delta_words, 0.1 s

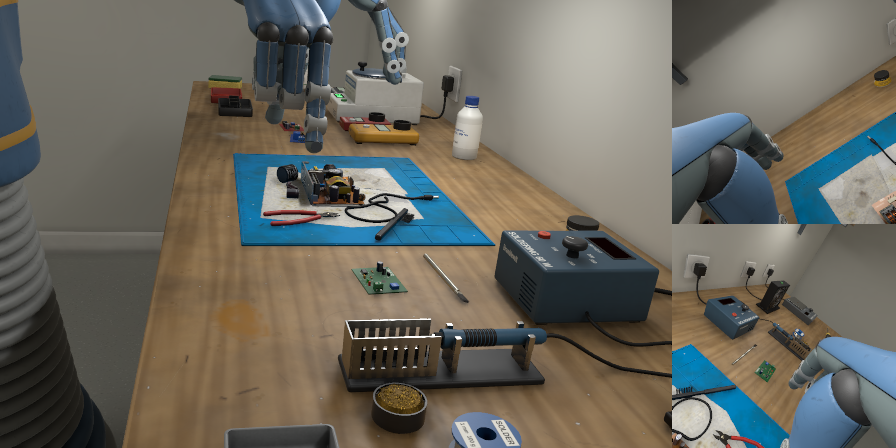R -46 201 920, 1 100 -2, 37 -2 -93, 109, tips 26 -18 196, 26 165 198, 11 70 119, -19 65 106. L 33 167 1262, 0 100 0, -99 0 -17, 154, tips 26 17 196, 37 -167 199, 7 -168 200, -22 -169 194. Camera 352, 3 35 93, 100 -7 0

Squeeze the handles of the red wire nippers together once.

done
